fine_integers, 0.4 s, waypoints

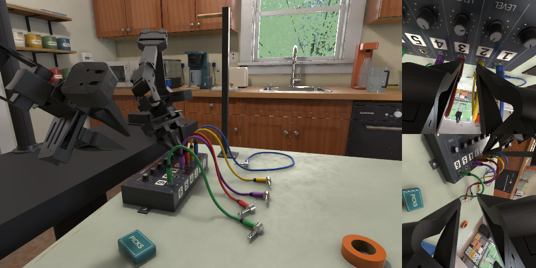R 373 -185 179, 28 72 -63, -11 68 73, 26. L 366 45 81, 56 -2 -83, 5 100 1, 22. Camera 646 -494 295, -37 89 -27, 93 38 -2
37297,-18484,17933,196,25876,11479,2551,36637,4539,8093,665,25469,-125,2168

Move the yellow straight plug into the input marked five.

37298,-18485,17936,195,25864,11485,2556,37724,6320,7923,539,25557,-213,2162
